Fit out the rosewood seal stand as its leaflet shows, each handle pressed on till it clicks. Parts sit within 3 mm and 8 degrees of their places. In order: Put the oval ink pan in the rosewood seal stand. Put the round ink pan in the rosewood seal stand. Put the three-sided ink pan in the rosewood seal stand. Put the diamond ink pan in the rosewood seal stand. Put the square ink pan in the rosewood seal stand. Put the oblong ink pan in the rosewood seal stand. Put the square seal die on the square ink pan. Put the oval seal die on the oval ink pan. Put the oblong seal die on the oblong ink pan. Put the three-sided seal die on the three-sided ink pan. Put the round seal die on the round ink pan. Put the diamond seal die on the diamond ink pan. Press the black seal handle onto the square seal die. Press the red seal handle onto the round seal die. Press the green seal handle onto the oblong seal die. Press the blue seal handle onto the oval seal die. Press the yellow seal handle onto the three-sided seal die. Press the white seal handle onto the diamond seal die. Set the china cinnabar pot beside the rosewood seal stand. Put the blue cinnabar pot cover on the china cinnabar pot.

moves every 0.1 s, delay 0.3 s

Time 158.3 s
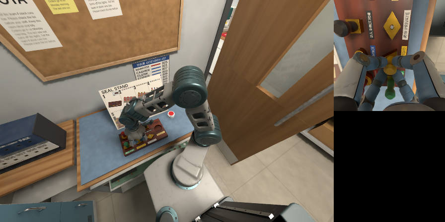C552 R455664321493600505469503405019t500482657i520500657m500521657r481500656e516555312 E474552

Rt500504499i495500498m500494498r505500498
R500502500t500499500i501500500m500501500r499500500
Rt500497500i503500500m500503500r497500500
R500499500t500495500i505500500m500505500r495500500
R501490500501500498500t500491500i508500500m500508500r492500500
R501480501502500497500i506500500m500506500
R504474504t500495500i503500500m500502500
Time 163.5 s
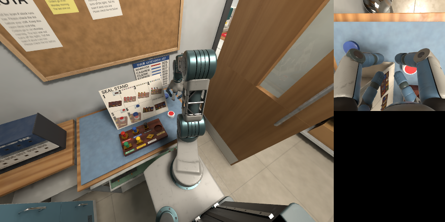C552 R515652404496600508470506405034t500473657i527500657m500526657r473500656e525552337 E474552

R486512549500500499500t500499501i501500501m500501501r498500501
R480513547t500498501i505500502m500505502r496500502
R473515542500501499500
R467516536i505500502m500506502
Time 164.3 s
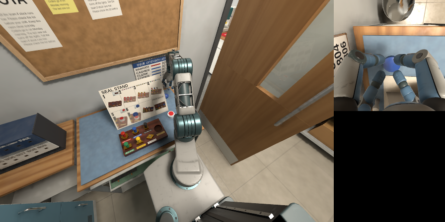C552 R503662442498600504469504405031t500475657i526500657m500525657r475500657e515578370 E474552

R451504482
R453502478
R454500477
R454500476
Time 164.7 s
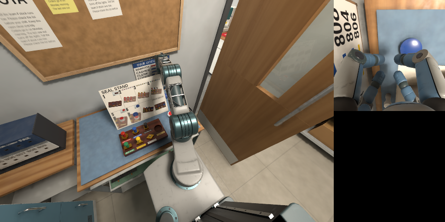C552 R483667444498600504470503405032t500474657i526500657m500526657r474500657e503585373 E474552

R454500477
R457500478499500499500
R465500483
R475501487
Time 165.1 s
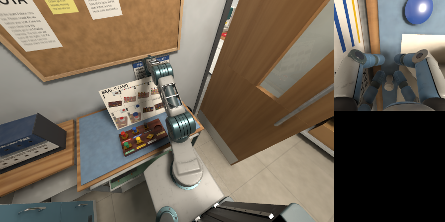C552 R463668434498600505470504405032t500474657i526500657m500526657r474500657e492581368 E474552

R488500494
R497499498
hold
R500500500
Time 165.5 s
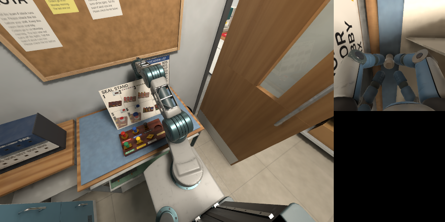C552 R448668426499600504470503405032t500474657i526500657m500526657r474500657e483581364 E474552

R500501501
R500508502499500500500
R500516502
R500518501499500500500
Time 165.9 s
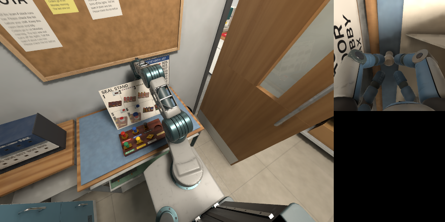C552 R447668426499600504470503405032t500474657i526500657m500526657r474500657e483581364 E474552

R500514501
R500508501
R500503500
hold
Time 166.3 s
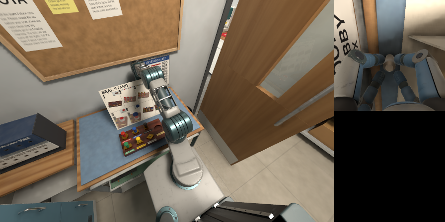C552 R447674426499600502470502405032t500474657i526500657m500526657r474500657e482585365 E474552

hold
Rt500504500i495500500m500496500r504500500
hold
Rt500504500i495500500m500496500r505500500
